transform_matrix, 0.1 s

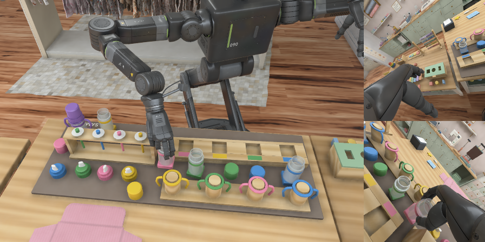R 444 -434 129, 1 -1 -100, 100 -1 1, 44, tips 15 18 124, 24 76 125, 6 78 125, -10 40 58, -21 40 53. L 373 243 351, 0 0 -100, -100 0 0, 96, tips 15 12 123, 21 -106 124, 4 -106 125, -13 -107 122, -28 -104 102. Base. Camera 1028 -556 855, -67 20 -71, 30 95 -1
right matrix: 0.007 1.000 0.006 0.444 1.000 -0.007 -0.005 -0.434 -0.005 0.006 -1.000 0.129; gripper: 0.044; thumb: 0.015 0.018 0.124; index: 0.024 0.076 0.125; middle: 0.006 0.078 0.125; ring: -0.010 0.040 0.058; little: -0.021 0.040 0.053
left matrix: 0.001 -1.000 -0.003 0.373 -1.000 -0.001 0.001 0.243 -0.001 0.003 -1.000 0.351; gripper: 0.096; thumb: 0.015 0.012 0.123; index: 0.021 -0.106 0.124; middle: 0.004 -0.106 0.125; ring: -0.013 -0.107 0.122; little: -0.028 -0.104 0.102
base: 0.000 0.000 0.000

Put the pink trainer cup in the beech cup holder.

right matrix: -0.028 1.000 0.006 0.425 1.000 0.028 -0.004 -0.406 -0.004 0.005 -1.000 0.154; gripper: 0.029; thumb: 0.017 0.041 0.119; index: 0.022 0.065 0.123; middle: 0.006 0.065 0.122; ring: -0.010 0.041 0.057; little: -0.021 0.040 0.052
